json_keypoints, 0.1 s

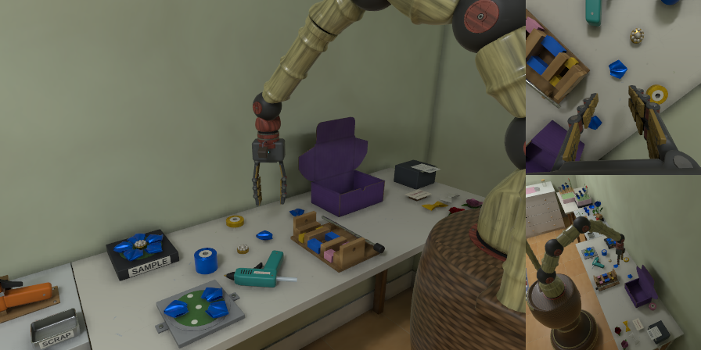R 663 119 117, -2 0 -100, 70 72 -1, 60. Base. Camera -166 703 564, 78 -52 -35, -57 -82 -3
{"arm": {"points": [665.2, 118.4, 236.9, 635.1, 90.0, 117.4, 690.6, 147.1, 116.4]}, "base": [0.0, 0.0, 0.000]}

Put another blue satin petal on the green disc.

{"arm": {"points": [686.4, 73.7, 226.4, 647.2, 60.2, 106.9, 722.1, 87.3, 105.9]}}
